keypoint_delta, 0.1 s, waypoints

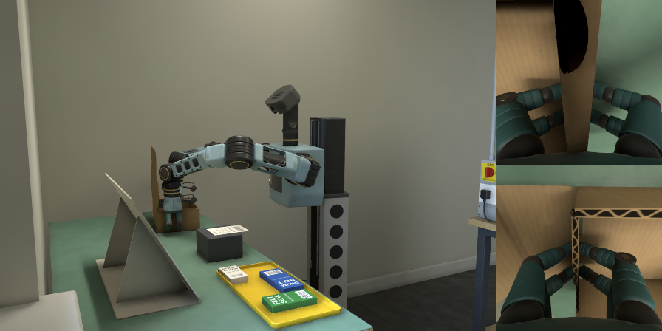R -328 435 1826, -18 98 -5, 29 0 -96, 0, tips 17 -10 128, 19 5 125, -19 5 124, -19 -9 125. L -282 453 1603, -1 100 2, 28 2 -96, 14, tips 19 13 109, 19 -17 108, -19 -16 108, -19 13 108. Base. Camera 456, 0 13 99, 100 1 0

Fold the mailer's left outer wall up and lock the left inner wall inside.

R499506501499499499499499499t500503499i500497499m500494497r500507497 L496498503508499480500501508t500507500i500493500m500491501r500508500 B500500500
